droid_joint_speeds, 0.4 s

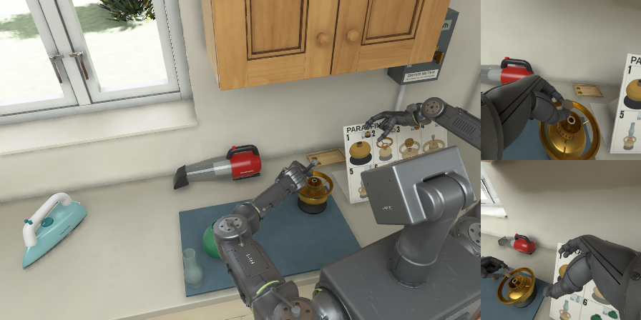R joints 108 79 -105 81 127 -48 16, 571 -414 306, 12 69 -71, 98 -18 -1, 67, tips 12 0 104, 20 79 106, 5 79 105, -8 34 55, -18 33 50. L joints 76 5 -88 72 39 -37 108, 614 -189 181, 4 -75 -66, -100 -5 0, 3, tips 13 -29 104, 14 -52 106, 6 -38 53, -8 -36 47, -18 -35 43. Torso joints 836. Base. Camera -164 398 1030, 71 -30 -63, -43 -90 -5

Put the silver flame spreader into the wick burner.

[0.00, 0.00, 0.00, 0.00, 0.00, 0.00, 0.00, 0.17, 0.000, 0.000, 0.000, 0.000, 0.000, 0.000, 0.000, 0.000, 0.000, 0.000, 0.000, 0.000, 0.000, 0.000, 0.000, -0.03, -0.04, 0.00, -0.06, 0.02, 0.05, -0.06, 1.00, 0.000, 0.000, 0.000, 0.000, 0.000, 0.000, 0.000, 0.000, 0.000, 0.000, 0.000, 0.000, 0.000, 0.000, 0.000, 0.000, 0.000, 0.000, 0.000]
